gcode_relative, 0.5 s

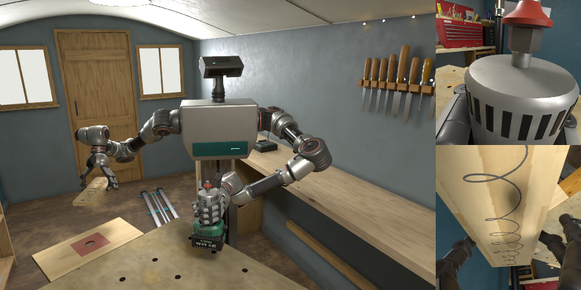R 262 -544 170, 44 -3 -90, 6 100 0, 83, tips 0 -54 145, 23 78 145, 0 47 146, -23 86 142. L 602 -94 214, 87 -49 -7, -49 -87 1, 5, tips 0 18 142, 23 -5 144, 0 -4 143, -23 -5 144. Base. Camera 1450 -92 720, -95 6 -30, 7 100 -2

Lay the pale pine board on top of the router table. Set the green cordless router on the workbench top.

T1 G91 G1 X0.0 Y0.0 Z0.0 A0.0 B0.0 C0.0 S68.7
T2 G91 G1 X0.6 Y-0.1 Z0.2 A0.4 B0.4 C0.0 S0.0
M100 (base) 0.2 0.2 -0.7
